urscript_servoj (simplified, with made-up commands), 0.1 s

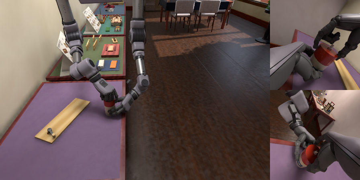R joints -8 -6 87 -153 58 117, 379 -39 102, 0 0 -100, 63 77 0, 43, tips 14 5 124, 24 83 126, 5 43 73, -11 40 65, -27 37 59. L joints 8 -5 44 90 -53 -48, 374 -33 40, -16 -91 -38, -98 18 0, 54, tips 15 -14 124, 24 -83 126, 5 -83 126, -12 -43 56, -28 -40 51. Torso joints 674. Base. Camera 1152 -79 706, -79 20 -58, 24 97 -1
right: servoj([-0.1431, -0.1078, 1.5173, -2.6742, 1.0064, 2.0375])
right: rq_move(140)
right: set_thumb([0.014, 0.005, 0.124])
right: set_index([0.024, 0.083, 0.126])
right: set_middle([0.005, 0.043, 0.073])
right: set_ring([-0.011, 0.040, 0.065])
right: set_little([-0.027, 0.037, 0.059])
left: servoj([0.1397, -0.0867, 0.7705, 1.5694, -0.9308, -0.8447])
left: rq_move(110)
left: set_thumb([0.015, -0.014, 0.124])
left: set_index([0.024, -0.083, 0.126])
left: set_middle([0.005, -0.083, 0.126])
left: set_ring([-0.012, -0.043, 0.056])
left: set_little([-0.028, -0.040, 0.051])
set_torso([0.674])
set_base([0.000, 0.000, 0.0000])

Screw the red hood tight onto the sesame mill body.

right: servoj([-0.0545, -0.0789, 1.4211, -2.5743, 1.1801, 1.7469])
right: rq_move(129)
right: set_thumb([0.014, 0.001, 0.124])
right: set_index([0.024, 0.085, 0.126])
left: servoj([0.1399, -0.0866, 0.7697, 1.5705, -0.9306, -0.8442])
left: rq_move(149)
left: set_thumb([0.020, -0.059, 0.108])
left: set_index([0.023, -0.058, 0.121])
left: set_middle([0.004, -0.060, 0.120])
left: set_little([-0.027, -0.039, 0.051])
set_base([0.000, 0.000, 0.0001])
